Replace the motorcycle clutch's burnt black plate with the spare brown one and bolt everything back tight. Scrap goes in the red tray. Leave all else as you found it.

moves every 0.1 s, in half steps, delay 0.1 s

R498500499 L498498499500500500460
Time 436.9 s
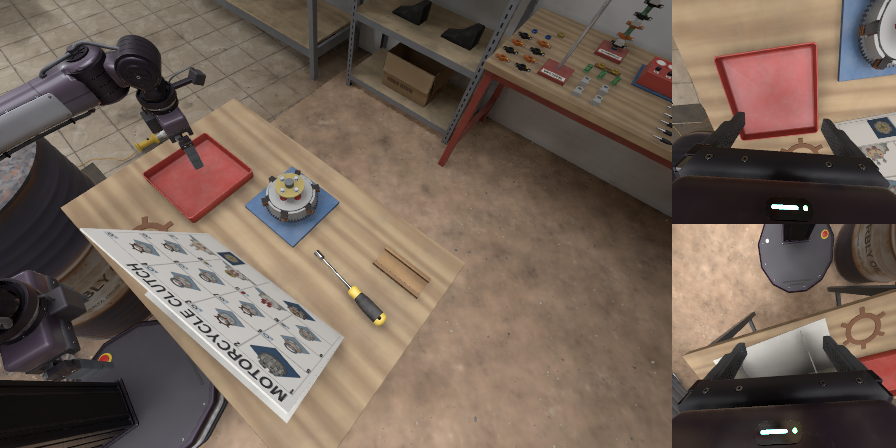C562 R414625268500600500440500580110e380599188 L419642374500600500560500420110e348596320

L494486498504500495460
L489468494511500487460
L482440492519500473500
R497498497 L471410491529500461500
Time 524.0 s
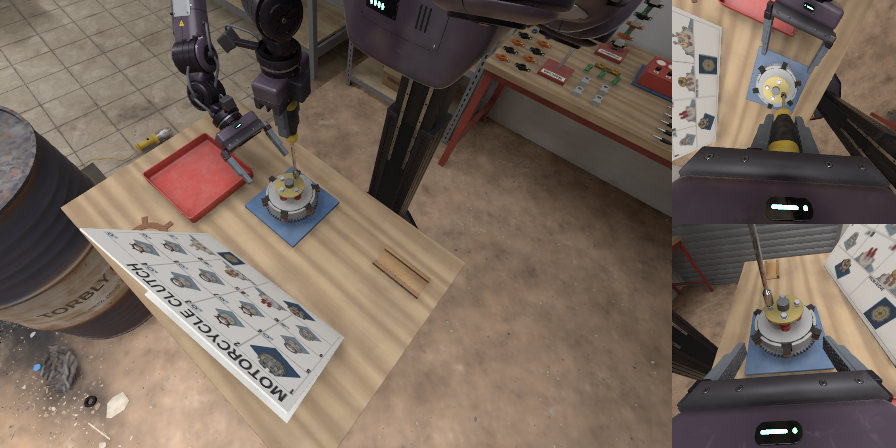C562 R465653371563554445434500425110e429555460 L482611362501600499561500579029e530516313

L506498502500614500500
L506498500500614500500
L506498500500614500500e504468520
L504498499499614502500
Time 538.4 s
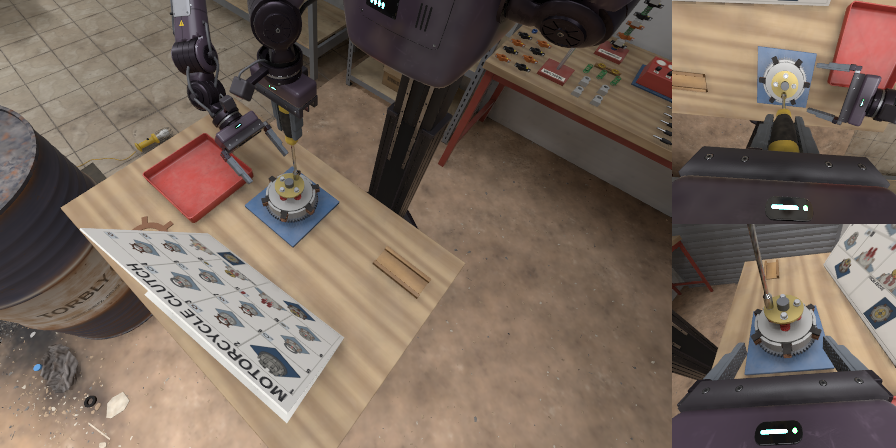C562 R465653371563554445434500425110e429555460 L482613362500600502423499564029e536492335

L504498499500454500500
L504498499500406500500
L505498497502390501500
L505498497502390501500
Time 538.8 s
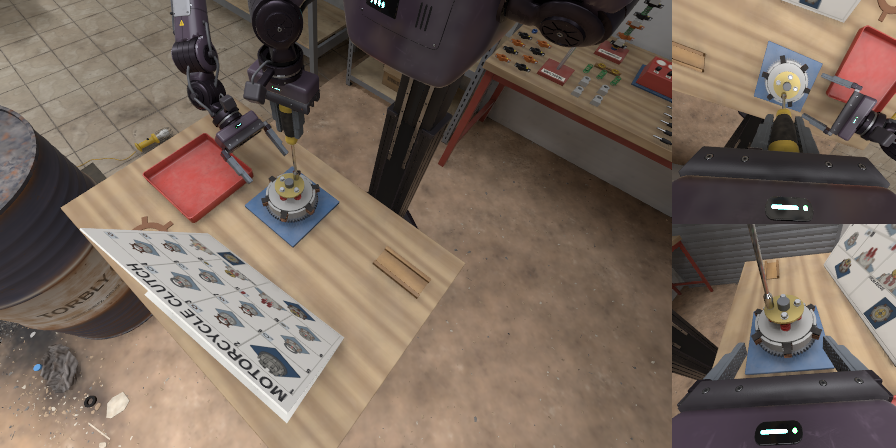C562 R465653371563554445434500425110e429555460 L482613362500600501403499524029e535495329

L504498499502390501500
L506498502500390500500
L505498504500388500500
L503498503500390500500
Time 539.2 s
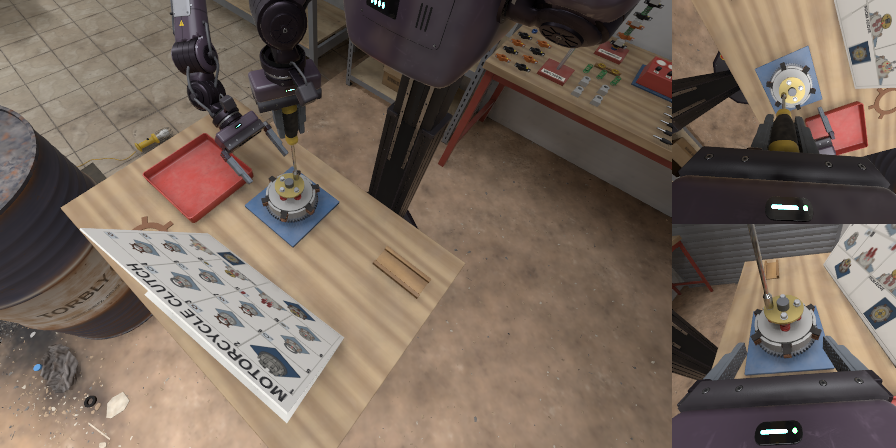C562 R465653371563554445434500425110e429555460 L483613362499600501412500452029e534500323

L504498501502390501500e493526481
L504498501502388501500
L504498501501388503500
L501498503499390502500
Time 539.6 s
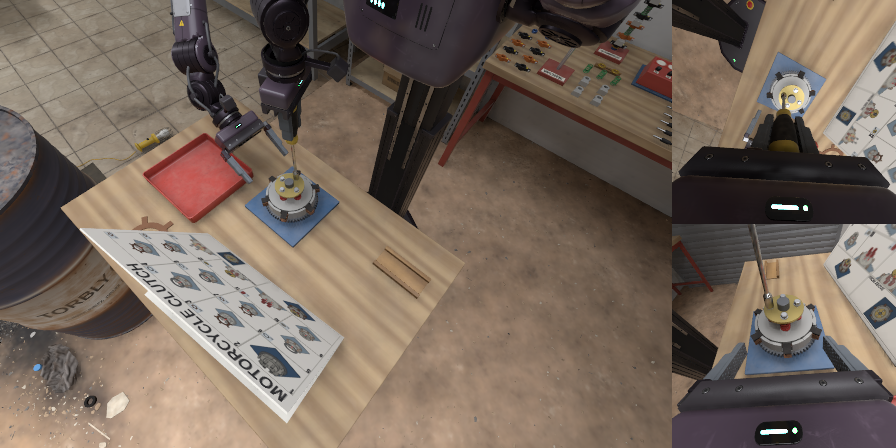C562 R465653371563554445434500425110e429555460 L483613362499600501488500401029e533508316

L501498503500390500500
L501498503500388500500e488530492
L502498501500388500500
L502498501499390502500
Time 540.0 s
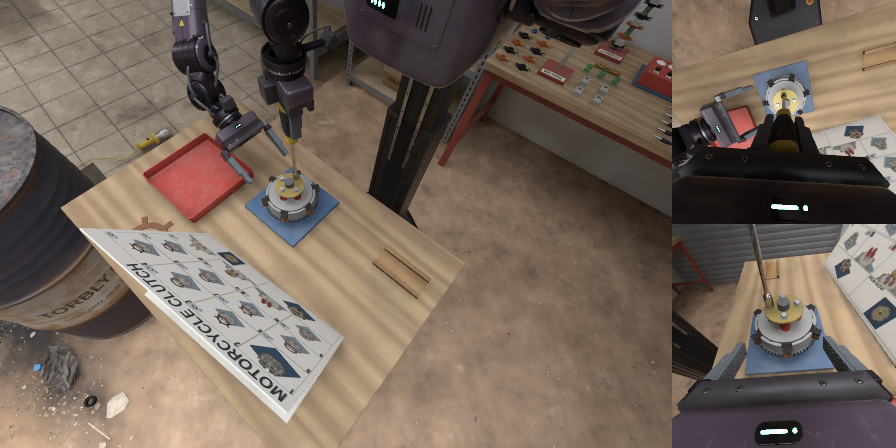C562 R465653371563554445434500425110e429555460 L483613363499600500567500425029e531514313

L502500501499390502500e491522495
L502500501500388500500e494502506
L500500500500388500500
L500498500500398500500
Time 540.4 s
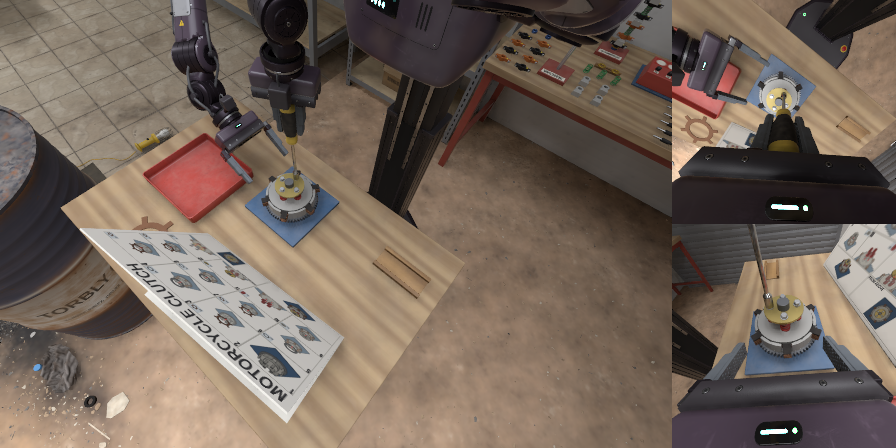C562 R465653371563554445434500425110e429555460 L483613363500600500599500490029e530517312

L503490499500444500500
L504484499500500500500
L506486500497552501500
L506494502497590501500
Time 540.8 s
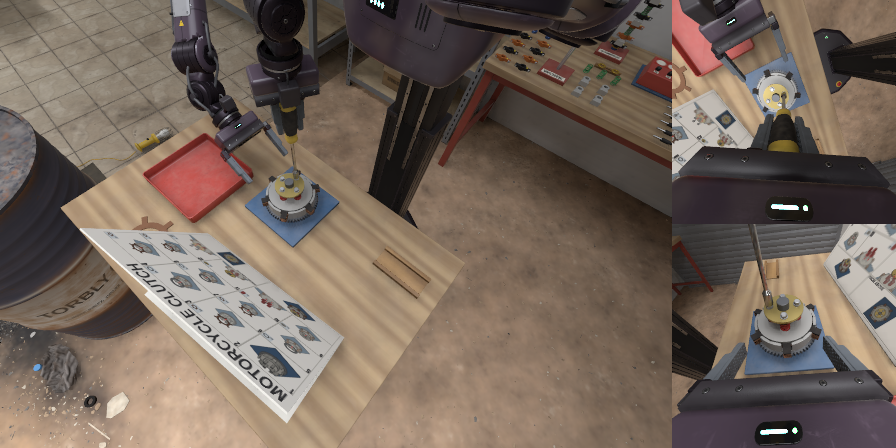C562 R465653371564554445434500425110e429555460 L482611362500600500595500531029e530519311

L506498502500608500500
L504498501500610500500
L504498499499608502500
L504500499500610500500
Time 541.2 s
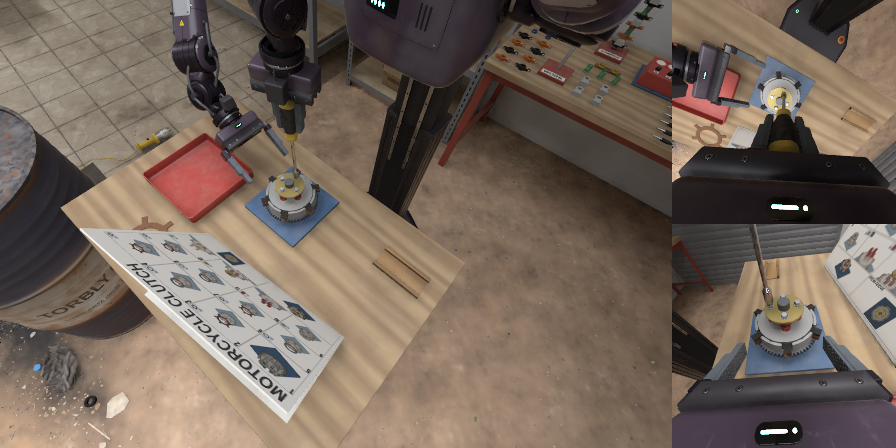C562 R465653371563554445434500425110e429555460 L483610363499600499591500458029e531514313

L504498499500610500500e507470517
L505498497500610500500
L504498499499610502500
L504498499499610502500
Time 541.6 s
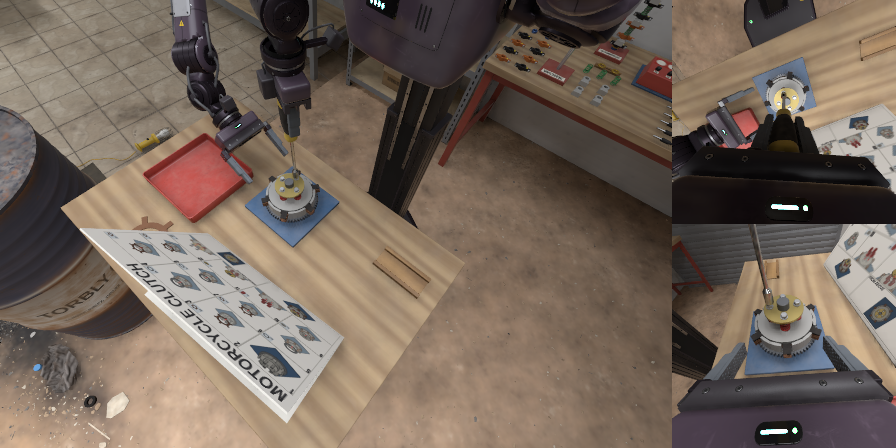C562 R465653371563554445434500425110e429555460 L483611362499600500519500402029e534506317

L503498497500610500500e505470523
L501498498500610500500
L501498498500610500500
L503498499500608500500
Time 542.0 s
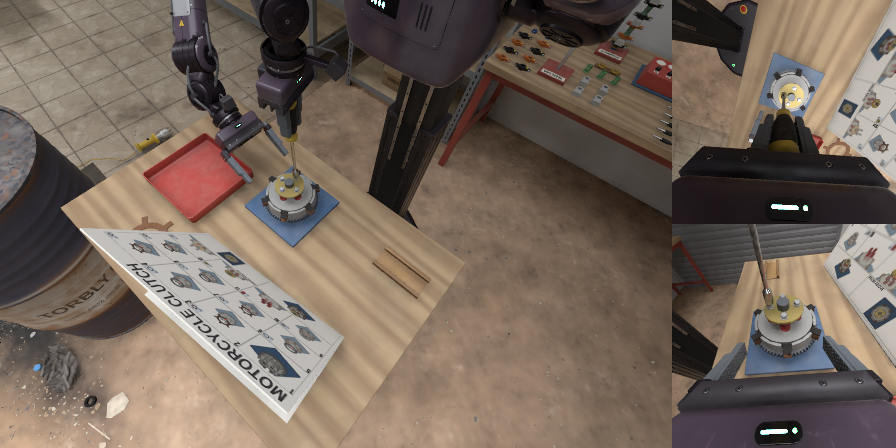C562 R465653371563554445434500425110e429555460 L483611362498600501440500420029e535500321

L503498499499608502500e504474533
L503498499499610502500
L502498501500610500500
L502498501500610500500
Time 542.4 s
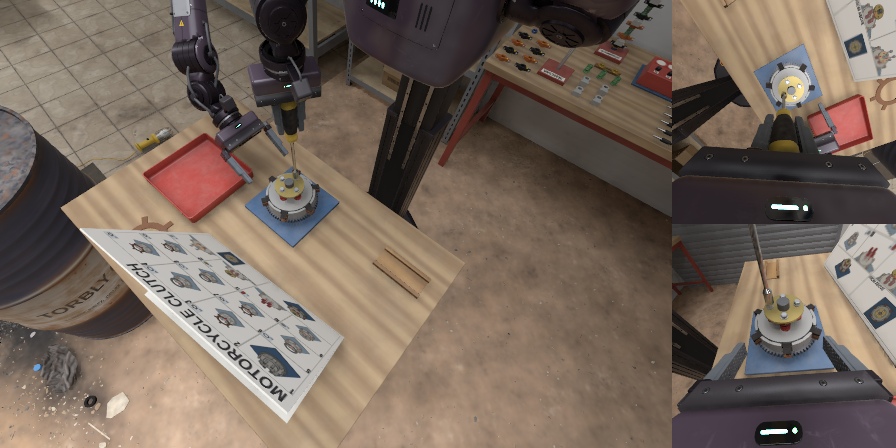C562 R465653371564554445434500425110e429555460 L483611362499600502400499491029e536494328

L502498501500610500500
L502500501500602500500
L502502501500564500500
L502502501
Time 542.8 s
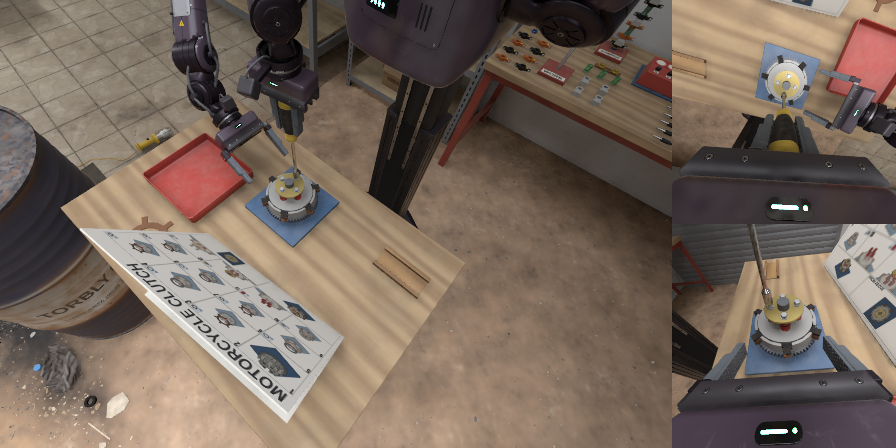C562 R465653371563554445434500425110e429555460 L482611362500600502422499563029e537491335

L504506501
L504508499499500502500
hold
hold
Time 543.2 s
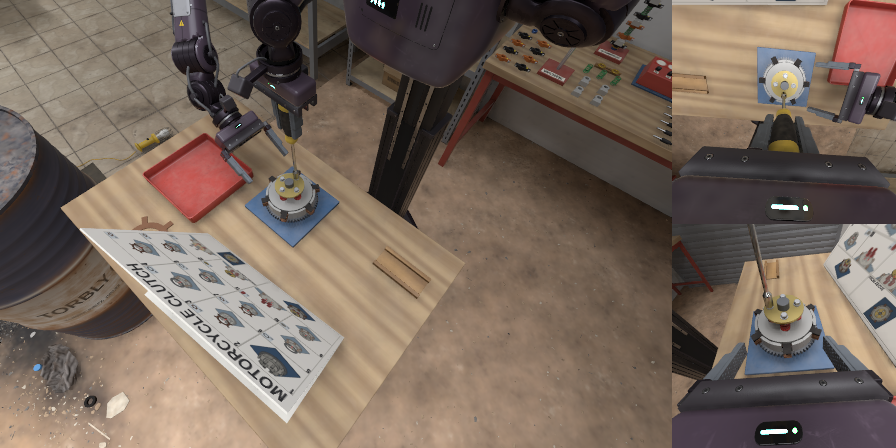C562 R465653371563554445434500425110e429555460 L482612362500600502425499566029e536491335

hold
L504498499498452499500
L504498499500406500500
L504498499500390500500
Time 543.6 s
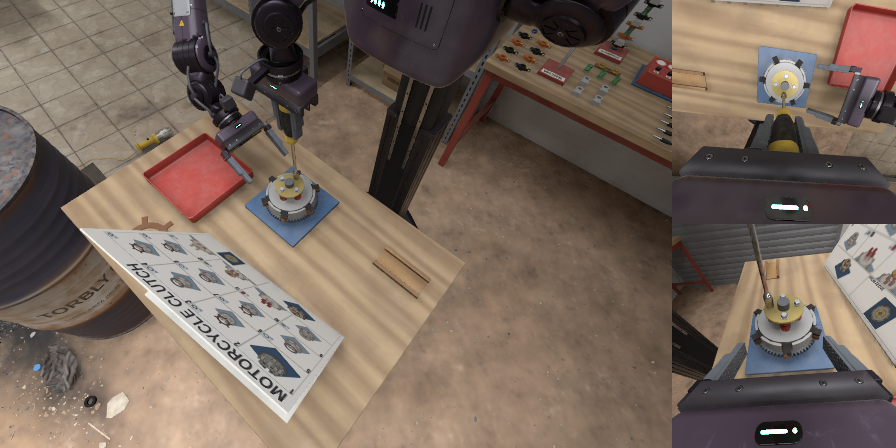C562 R465653371563554445434500425110e429555460 L482613362500600501411499545029e535493331

L504498499502390501500
L504498499502388501500
L504498501500388500500
L504498501500388500500
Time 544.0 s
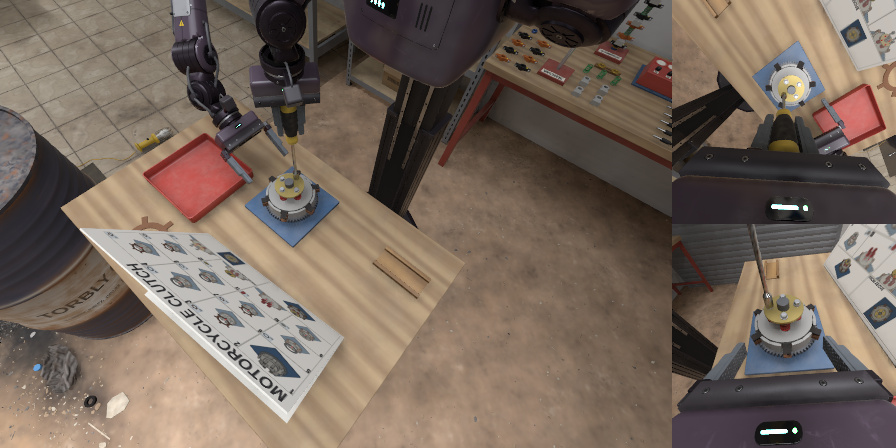C562 R465653371563554445434500425110e429555460 L483613362499600501407500463029e534499323

L504498501502388501500
L504498501501388503500
L503498503499388502500e493526481
L503498503499388502500
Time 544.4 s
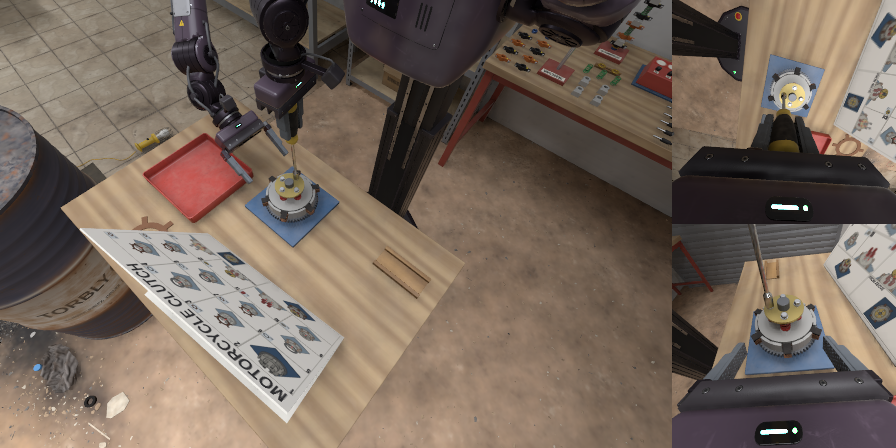C562 R465653371563554445434500425110e429555460 L483612362499600501466500406029e533506317

L501498503499388502500
L502498501500388500500
L502498501500388500500e491528489
L502498501499388502500
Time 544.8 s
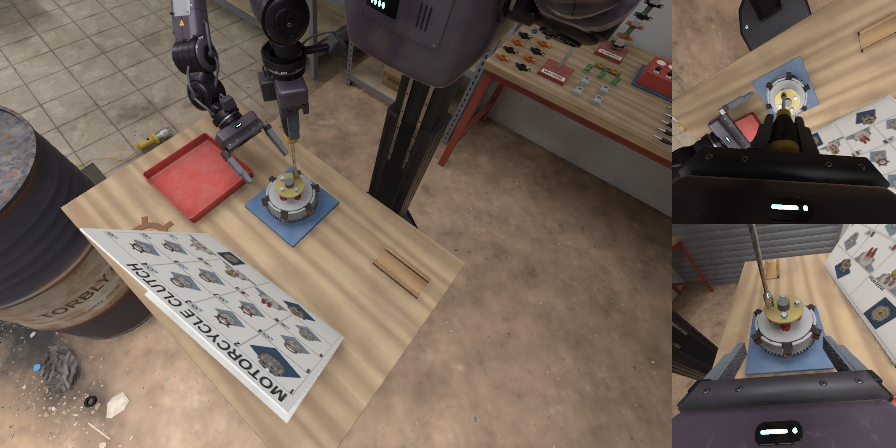C562 R465653371563554445434500425110e429555460 L483612362499600500549500413029e531513313

L502498501499388502500
L502500501500388500500e491524495
L502500501500388500500e494502506
L502500501498390499500
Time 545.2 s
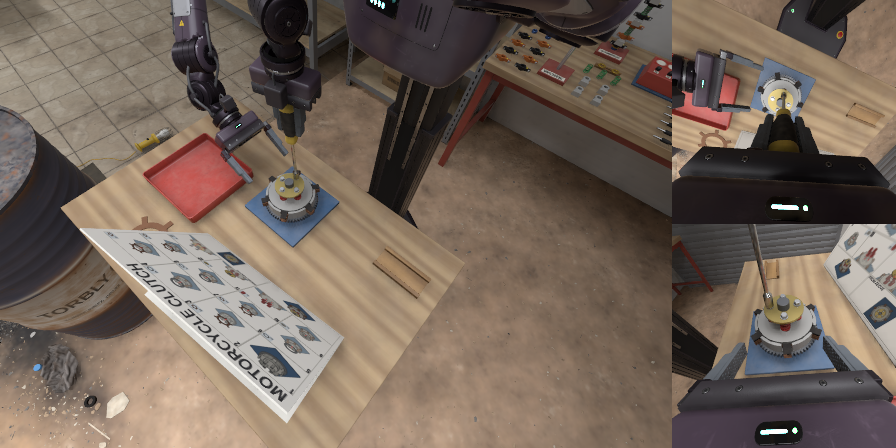C562 R465653371563554445434500425110e429555460 L483612363500600500598500480029e530517312

L502496501498398499500
L502490501500442500500
L503484499500498500500
L504486499499554502500
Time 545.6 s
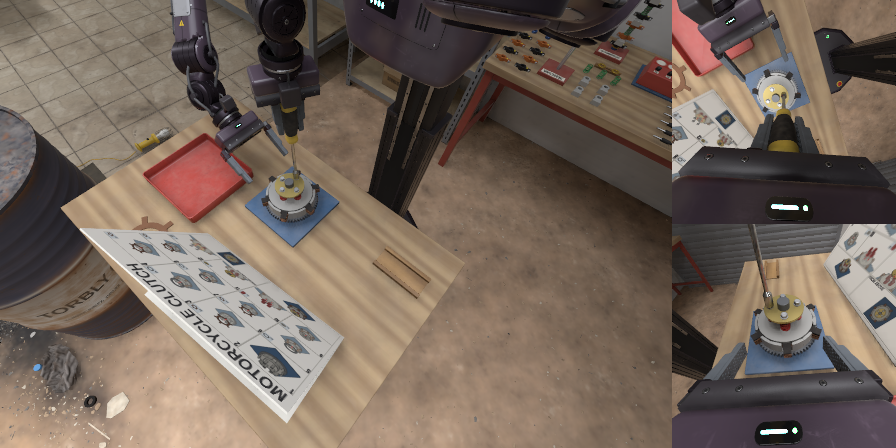C562 R465653371563554445434500425110e429555460 L482611363501600500594500535029e530519311

L506494502499592502500
L506498502498606499500
L506498502498608499500
L504498499500610500500
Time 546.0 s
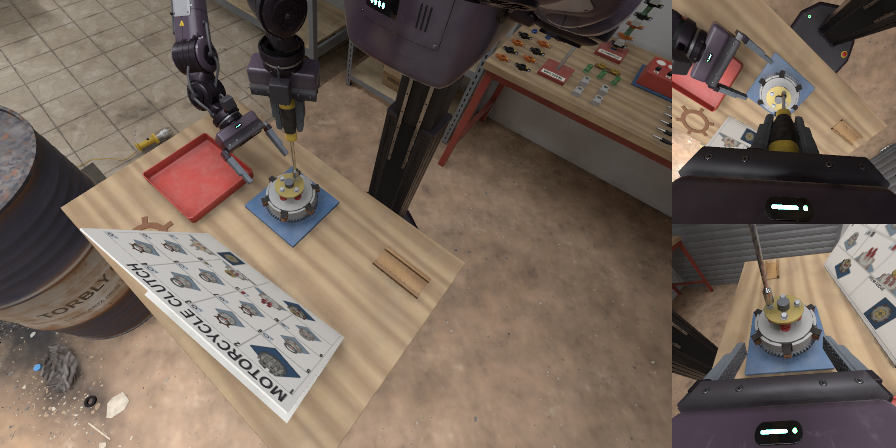C562 R465653371563554445434500425110e429555460 L483610363500600499598500478029e531515313

L505500497500610500500
L505498497500610500500e508470513
L505498497499610502500
L504498499499610502500
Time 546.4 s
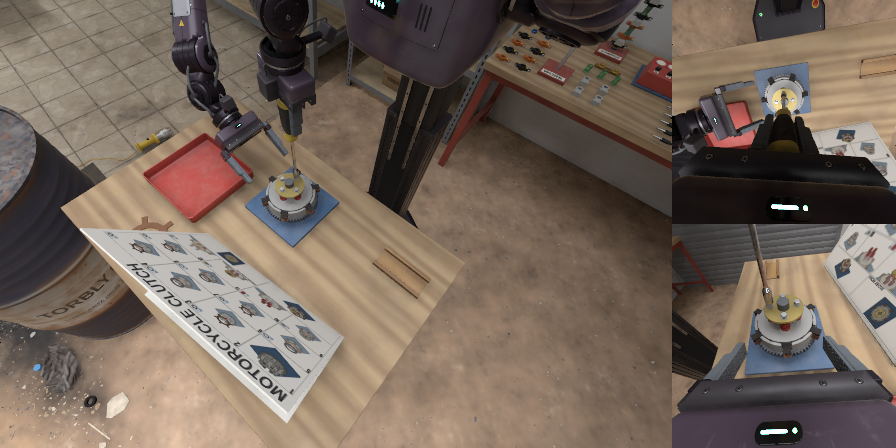C562 R465653371564554445434500425110e429555460 L483610362499600499540500408029e533508316

L504498499500608500500e507472519
L503498499500608500500
L503498499500610500500
L503498499500610500500
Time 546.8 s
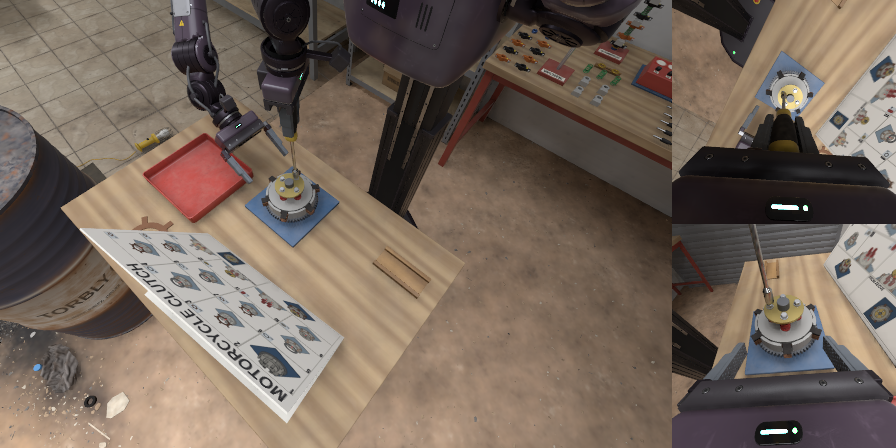C562 R465653371563554445434500425110e429555460 L483610362498600500459500409029e535502320

L501498498500610500500e505472531
L503500499500610500500
L503498499500610500500
L502498501499610502500
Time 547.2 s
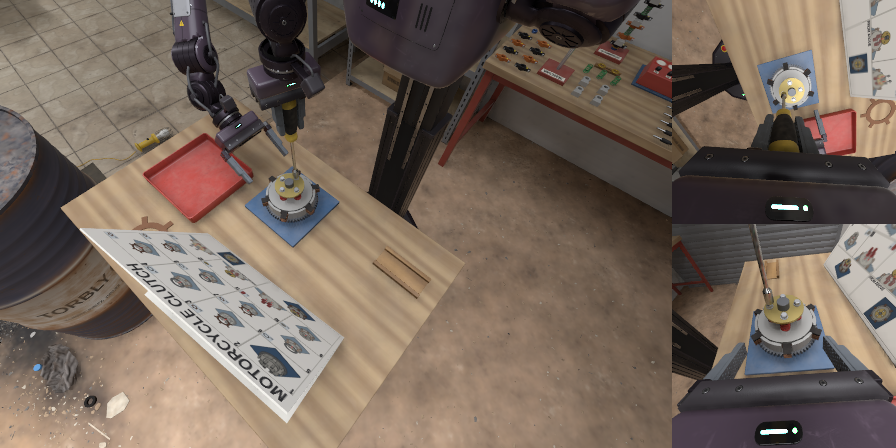C562 R465653371564554445434500425110e429555460 L483611362499600501408500460029e536497325

L500498500499610502500
L502498501500610500500
L502498501500602500500e499480544
L502502501500564500500
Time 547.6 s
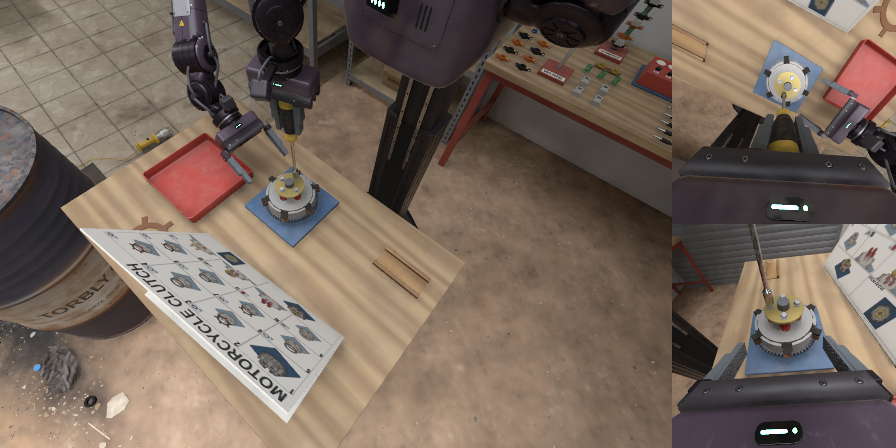C562 R465653371563554445434500425110e429555460 L482611362500600502414499550029e537491334

L504504501
L504506499e493510496
L503506499500500500500e490514491
Le492510493
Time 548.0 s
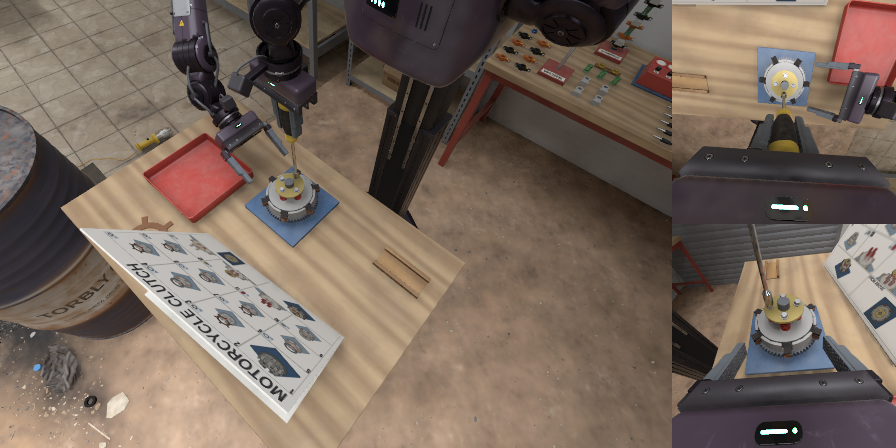C562 R465653371564554445434500425110e429555460 L482612362500600502424499565029e536491335

L504500501
hold
hold
L504498499500452500500
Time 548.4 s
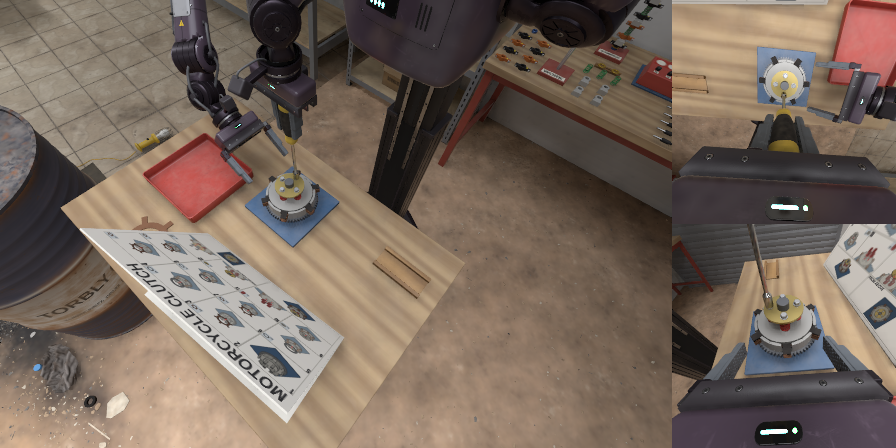C562 R465653371563554445434500425110e429555460 L482612362500600502424499565029e536492334

L504498499500404500500
L505498497500388500500
L505498497502386501500
L506498500502386501500
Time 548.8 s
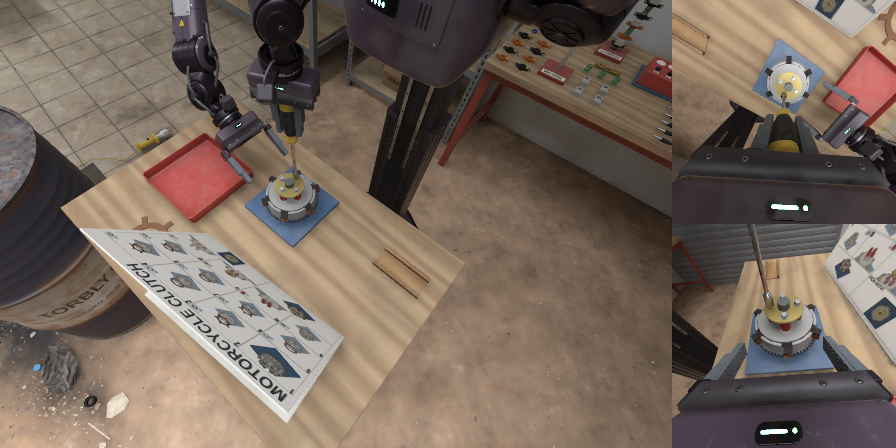C562 R465653371563554445434500425110e429555460 L483612362500600502400499503029e535497325

L506498502500388500500
L506498502500386500500e493526477
L504498501500386500500
L503498503500386500500
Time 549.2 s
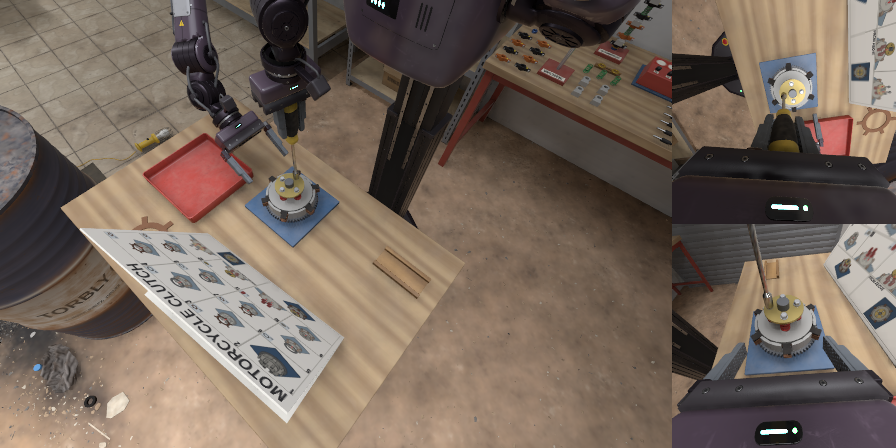C562 R465653371563554445434500425110e429555460 L483612362499600501425500434029e534501321

L504498501500386500500
L504498501501386503500
L504498501499386502500e492528487
L503500503500386500500
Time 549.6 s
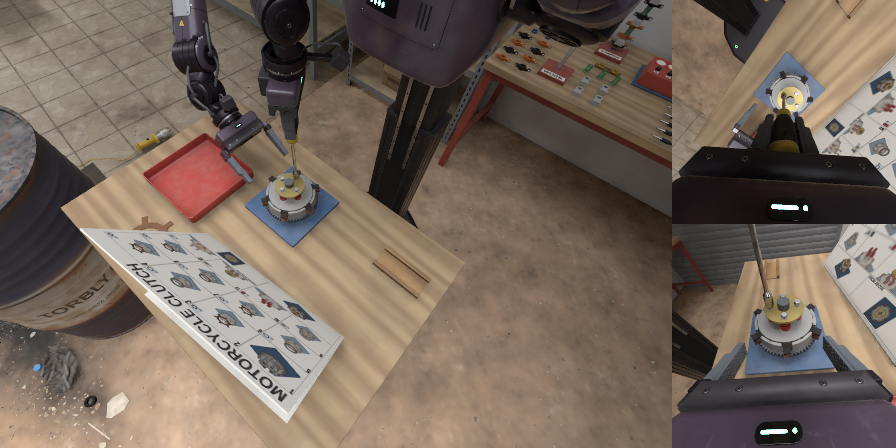C562 R465653371563554445434500425110e429555460 L483612362498600500502500400029e533509315

L501498503500386500500
L501498503500386500500
L502498501500388500500e489526494
L502498501500388500500e492508504
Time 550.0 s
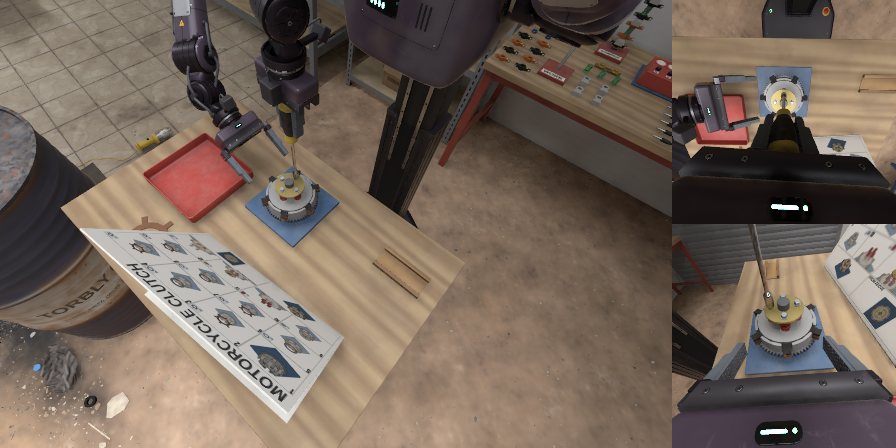C562 R465653371563554445434500425110e429555460 L483612363499600499584500446029e531517312

L502500501498386499500e494502506
L502498501498386499500e495496509
L500498500498386499500e494502504
L501498498500386500500e496498505
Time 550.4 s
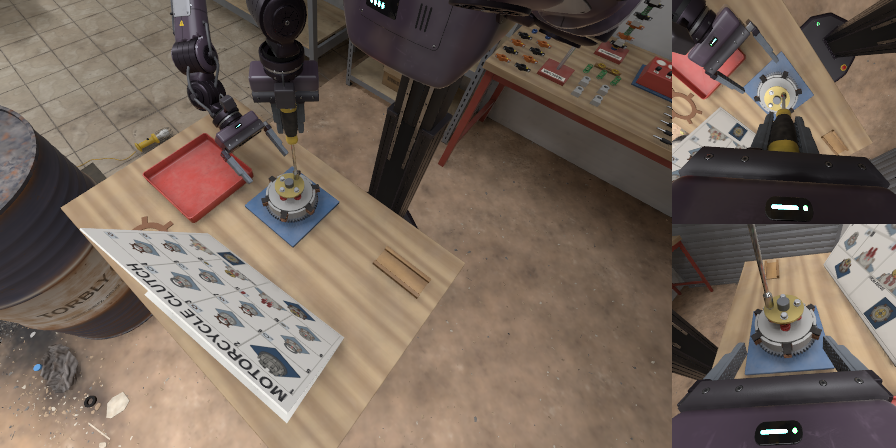C562 R465653371563554445434500425110e429555460 L482612363500600499596500529029e530517312

L503498499500396500500e499496504
L504488499500442500500
L504478499498498499500
L504478501498552499500
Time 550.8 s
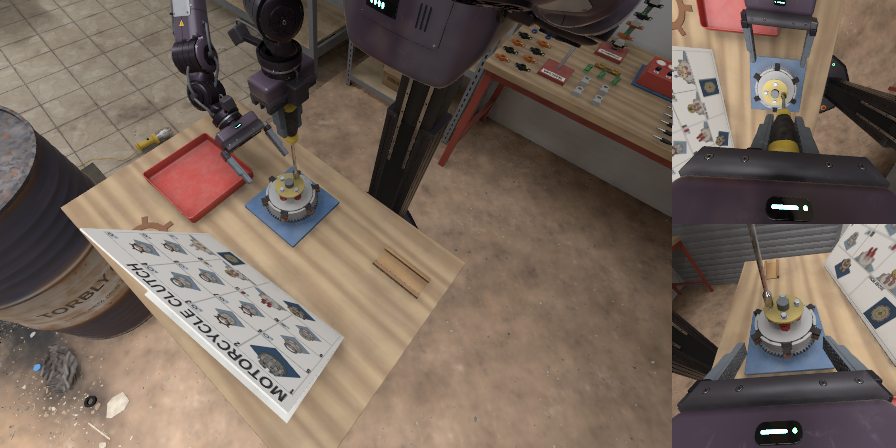C562 R465653371564554445434500425110e429555460 L482611363501600500564500576029e530516312

L505486504500590500500
L506494502500604500500e508468513
L505496497500606500500
L506498496500606500500
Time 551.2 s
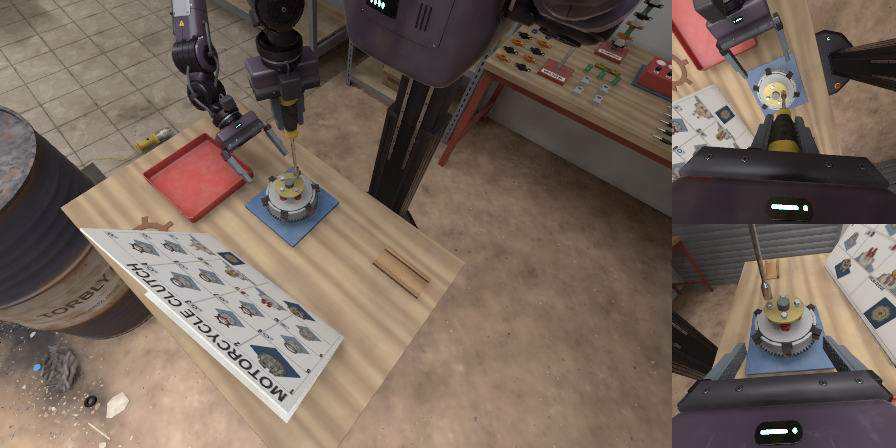C562 R465653371563554445434500425110e429555460 L483608363501600499598500520029e532509316

L506498494500606500500
L505498491499606502500
L506498487499608502500
L506498487500608500500
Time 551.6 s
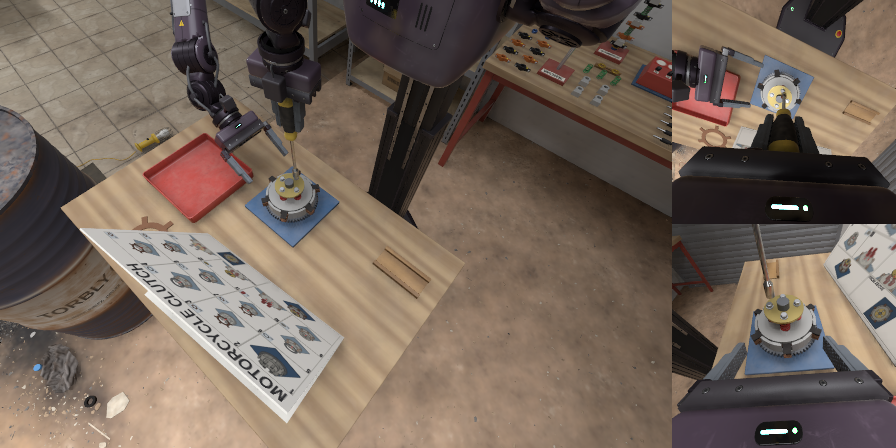C562 R465653371563554445434500425110e429555460 L483609361499600498587500451029e534505317

L504498487500606500500
L504498487500606500500e514474515
L505498485500606500500e515472519
L504498487500606500500e512474521
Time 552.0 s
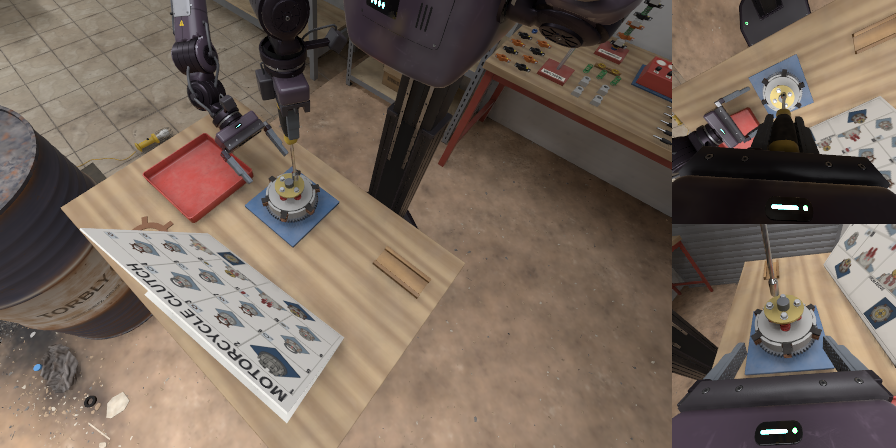C562 R465653371564554445434500425110e429555460 L483609358498600500514500401029e538498321

L504496487500608500500e510476520
L502498486499608502500e507476523
L502498486499608502500
L503498490500606500500
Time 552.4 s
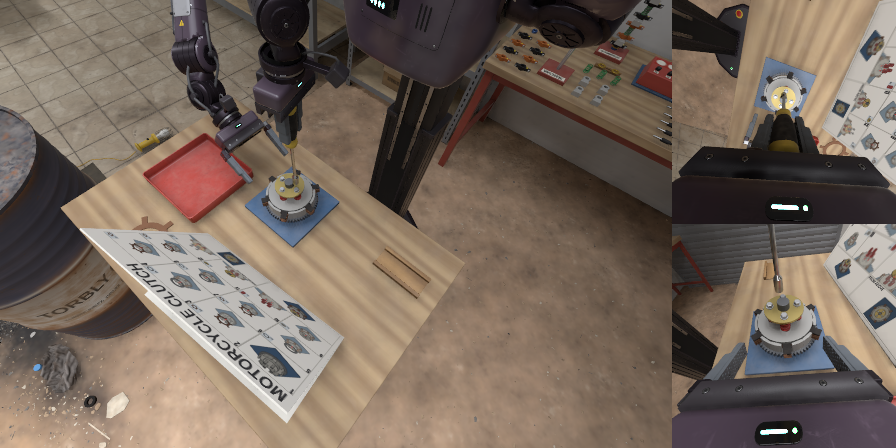C562 R465653371563554445434500425110e429555460 L483609355498600501437499422029e541492326

L502498492500606500500
L502498494500608500500
L501500496500608500500
L503510499500606500500e488502517
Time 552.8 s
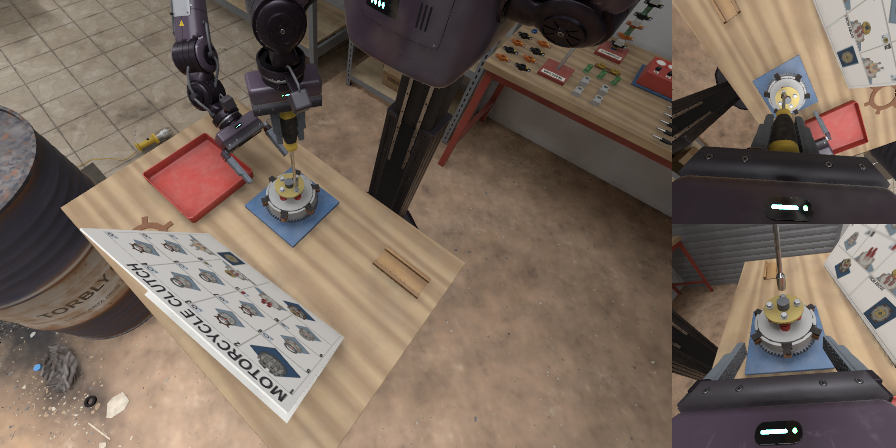C562 R465653371563554445434500425110e429555460 L483609353499600502400499492029e541488332

L502518501499600502500e482516498
L502516501499562502500e485514495
L502508501e490510499
L502504501500492500500
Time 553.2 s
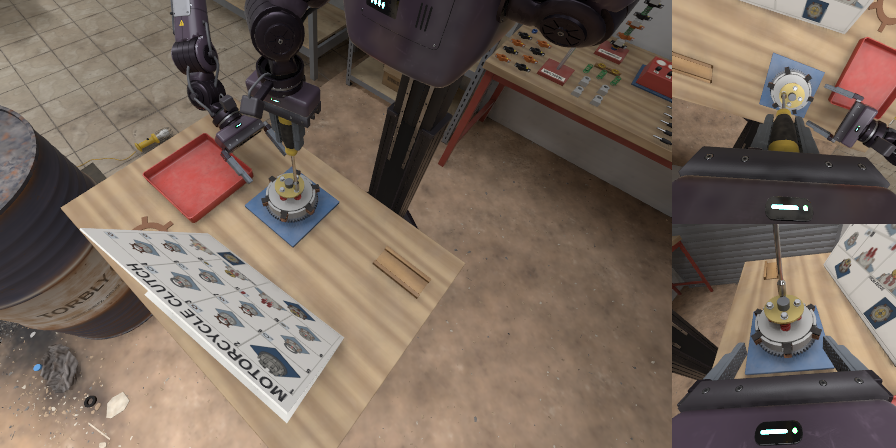C562 R465653371563554445434500425110e429555460 L483612353500600502412499547029e539490332

L504502501500480500500
L504504501500476500500
L504504499500476500500
L504502499500486500500
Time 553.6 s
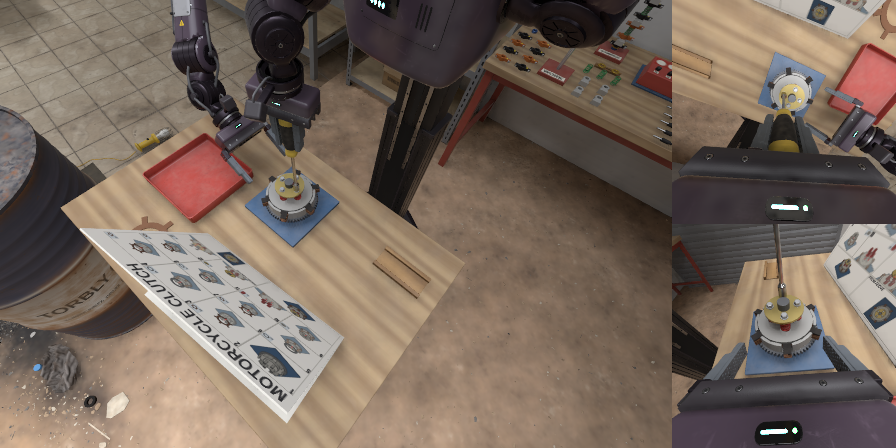C562 R465653371563554445434500425110e429555460 L483613353500600502406499535029e538492330

hold
L504498501
hold
L504498501500492500500
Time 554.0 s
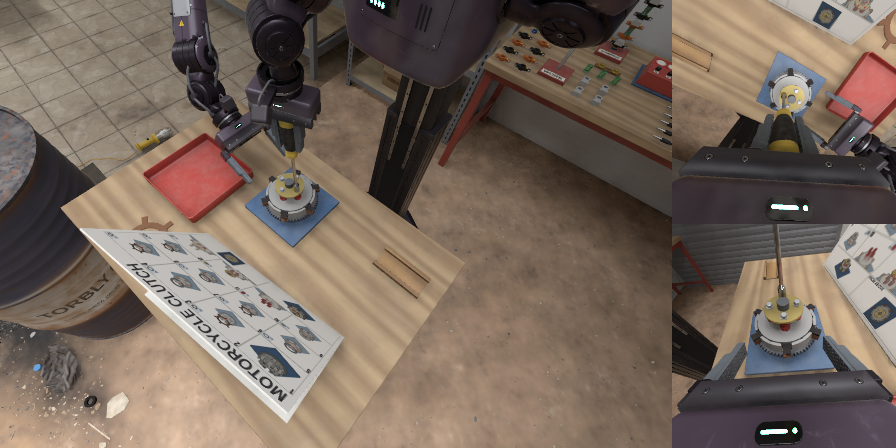C562 R465653371563554445434500425110e429555460 L483613353500600502405499531029e538492330

L504498499500452500500
L504498499500412500500
L504498499500394500500
L504498499502392501500
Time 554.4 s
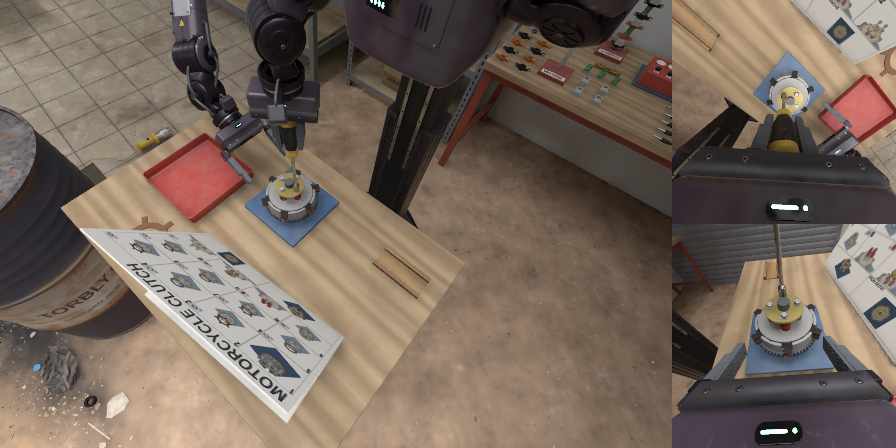C562 R465653371563554445434500425110e429555460 L483613353500600501401500487029e538496324

L504498499502392501500e497524470
L504498501500390500500
L505498504499390502500
L503498503499390502500
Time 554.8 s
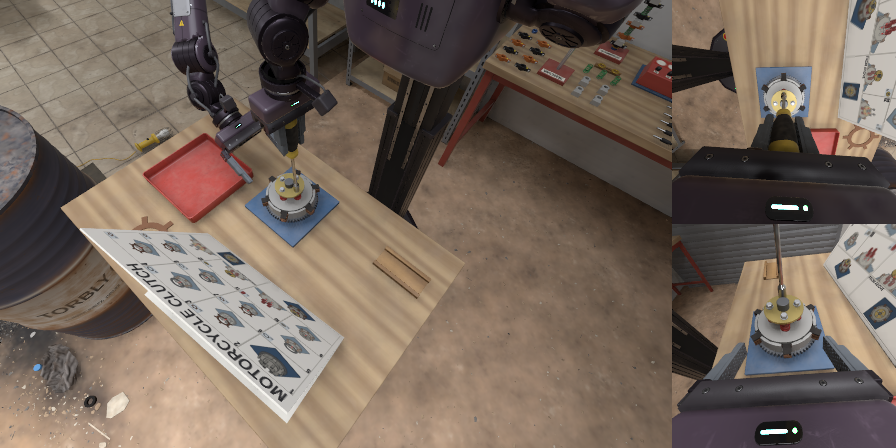C562 R465653371563554445434500425110e429555460 L484613353499600501434500425029e537500319

L504498501499390502500e494528479
L502498501502392501500
L502498501499392502500
L501498503499390502500e489528488
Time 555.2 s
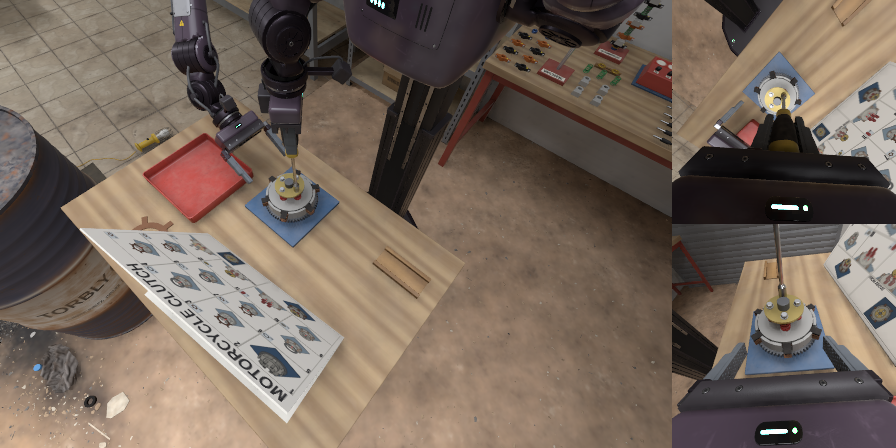C562 R465653371563554445434500425110e429555460 L484613354499600500512501401029e537506313

L502498501499390502500
L502498501500390500500
L500498500500392500500e490528491
L502498501500392500500
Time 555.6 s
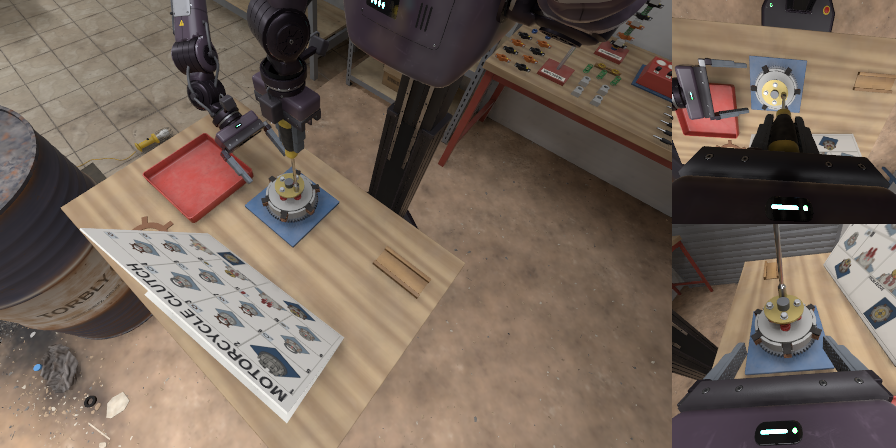C562 R465653371563554445434500425110e429555460 L483613354499600500587500451029e535514309

L502498501499390502500
L502498501500390500500e492520498
L500500500500392500500e494500506
L500500500498392499500e494498506
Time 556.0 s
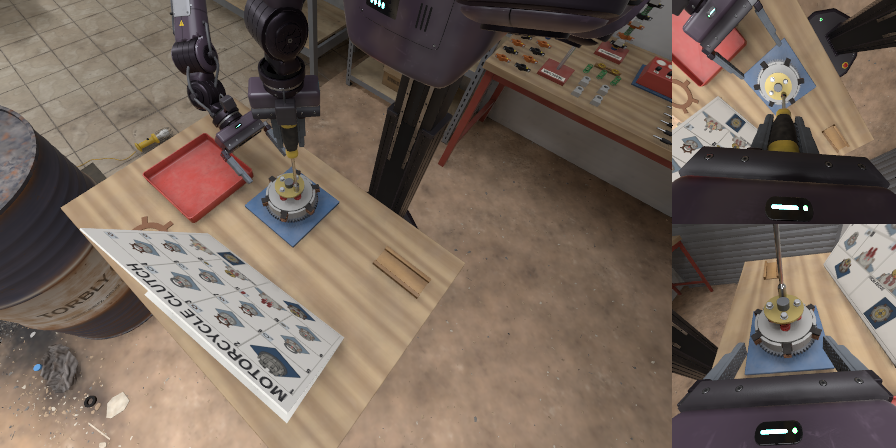C562 R465653371563554445434500425110e429555460 L483613354500600500595500531029e534517307

L502498501498392499500e496498505
L503498499499390502500e498506499
L503498499499390502500e500500500
L503496497500400500500e500500500
